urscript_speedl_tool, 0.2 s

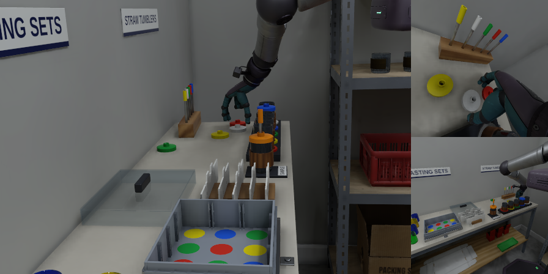R 88 343 1557, 0 100 0, -70 0 71, 77, tips 15 1 124, 23 92 125, 6 92 126, -10 40 66, -21 39 60. Base. Camera 385, -1 25 97, 100 5 0

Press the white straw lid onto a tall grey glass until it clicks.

speedl(in_tool([-0.001, 0.000, 0.009, 0.00, 0.00, 0.00]), a=5)
rq_move(58)
set_thumb([0.000, 0.012, 0.000])
set_index([-0.004, -0.014, 0.001])
set_middle([0.000, -0.012, 0.000])
set_ring([0.000, 0.000, 0.000])
set_little([0.000, 0.000, 0.000])
set_base([0.000, 0.000, 0.00])
